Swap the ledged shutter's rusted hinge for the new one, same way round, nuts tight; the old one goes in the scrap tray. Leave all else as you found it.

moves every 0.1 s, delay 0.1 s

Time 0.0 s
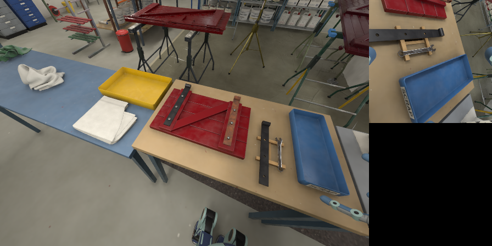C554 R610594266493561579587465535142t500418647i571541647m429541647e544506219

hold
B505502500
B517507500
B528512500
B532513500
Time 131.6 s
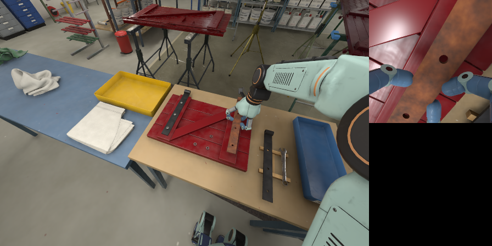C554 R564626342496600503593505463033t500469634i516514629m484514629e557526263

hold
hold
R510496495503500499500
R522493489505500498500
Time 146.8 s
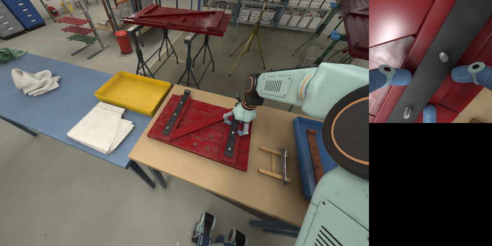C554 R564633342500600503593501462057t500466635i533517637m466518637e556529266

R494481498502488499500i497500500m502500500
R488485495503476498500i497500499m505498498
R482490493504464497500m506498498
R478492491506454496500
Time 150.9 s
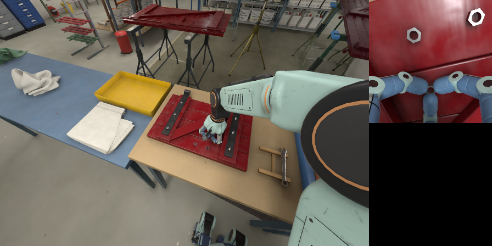C554 R532639330499600500459500591009t500488633i511506633m489506634e545525263

Rt500505496i492496493m508496493
Rt500508495i490494491m511494491
Rt500506496i492495494m509495494
Ri491495494
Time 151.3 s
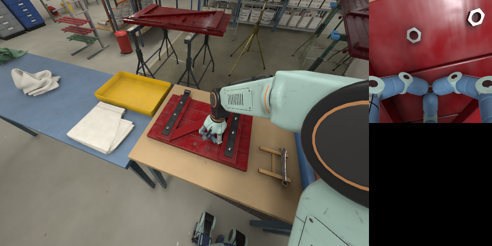C554 R532639330499600500459500591008t500488632i510506632m490506632e545525263

Ri491495493m509494493
R500499500t500507496m510494493
R500498500
R500496501
R500492501
R500486500
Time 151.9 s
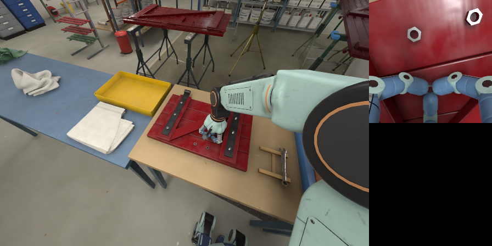C554 R532638330499600500459500591008t500488632i510506632m490506632e545525263

R500479500
R502477501501497499500
R505479503502490499500
R510484507504479499500
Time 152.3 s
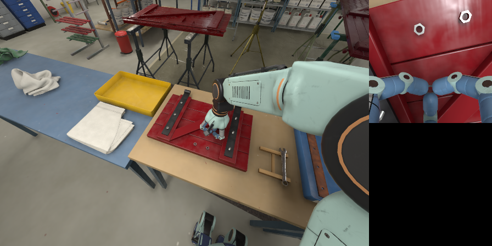C554 R533629331500600501456499590008t500488632i510506632m490506632e545522259

R517489511506466498500
R522493514508457497500
R523494515509454495500
R523494515508452494500
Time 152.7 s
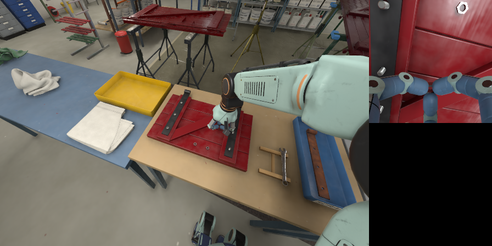C554 R542624337501599513411495545008t500488632i510506632m490506632e549519254

R523495515507452493500
R524498516504452492500
R523502516498453492500
R523505517494453493500
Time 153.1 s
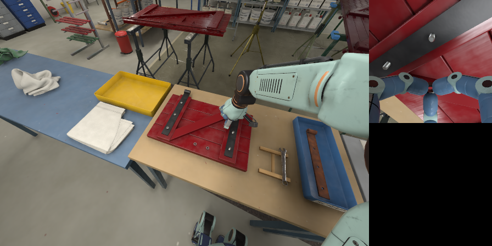C554 R551623343500598519401504484008t500488632i510506632m490506632e551520255

R523506517492451494500
R523507516492453495500
R521507515493457497500
R517506513494464498500
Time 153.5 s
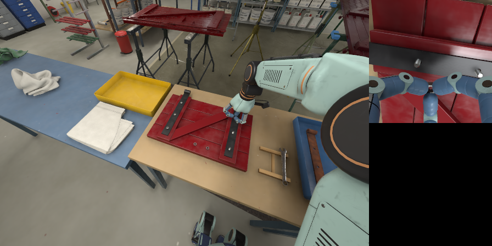C554 R562626350499600505443504418008t500488632i510506632m490506632e556530268

R512504509495473499500
R507502505497483500500
R503501502
hold
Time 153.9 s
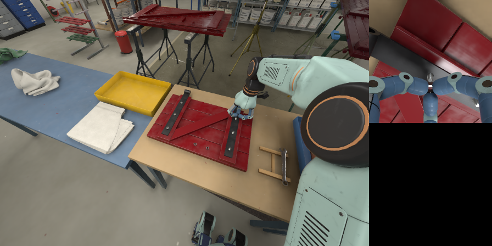C554 R566627353499600500468500405008t500488632i510506632m490506632e557535273

hold
hold
R500502500
R500504500500500499500
R499505500
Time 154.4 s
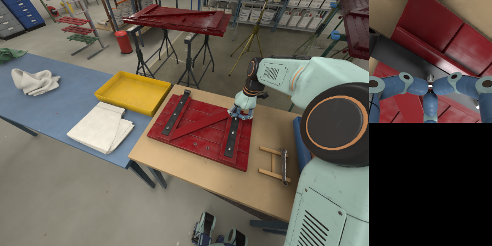C554 R566627353500600500467500405008t500488632i510506632m490506632e557535273

R499505500
R499505500
R500505500
R500505500
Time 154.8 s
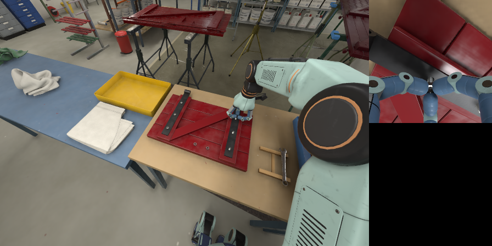C554 R565630353500600500467500405008t500488632i510506632m490506632e557536273

R500505500
R500504500t500507495i491494494m509493492
R500504500
R500503500
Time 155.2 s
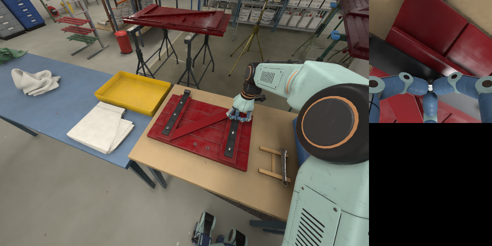C554 R565632353500600500468500405008t500488632i510506632m490506632e557536274

hold
hold
R500503500500514500500
R500503500500529500500
R500503501500542500500
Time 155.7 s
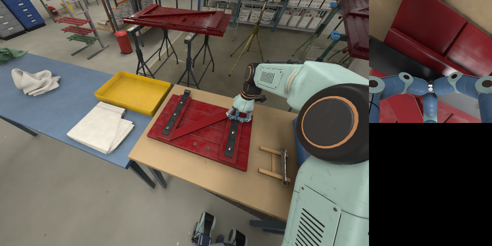C554 R566632353500600500454501411008t500488632i510506632m490506632e557536274

R500503501500552499500
R500503501500557499500
R500503501500558500500
R501503501500556500500
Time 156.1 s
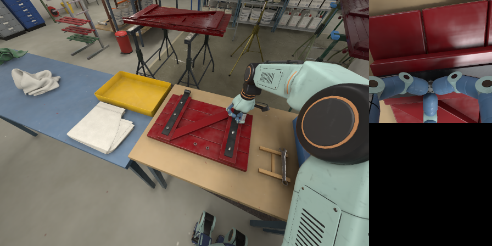C554 R566632353501600501405501469008t500488632i511505632m490506632e557536274

R501503501500556500500
R501503500500557500500
R501503500499557500500
R501503500499557500500
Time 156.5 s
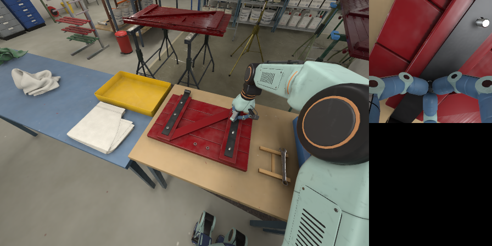C554 R566632353500600501414500550008t500488632i510506632m490506632e557536274

R501503500500558500500
R501503500500557499500
R501503500500556500500
R501503499500557500500
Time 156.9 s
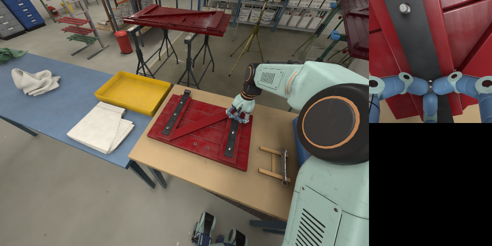C554 R566632353501600501471500596008t500488632i511505632m490505632e557536274

R501503499499557500500
R500503499499557500500
R500503499500558500500
R500503499500558499500i491494493m508494493
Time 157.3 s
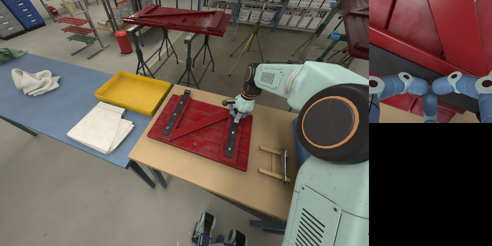C554 R566632353500600501563499578008t500488632i510505632m490505632e557536274

R500503499500556499500
R500503499500557500500
R499503499500556500500
R499503499499557500500
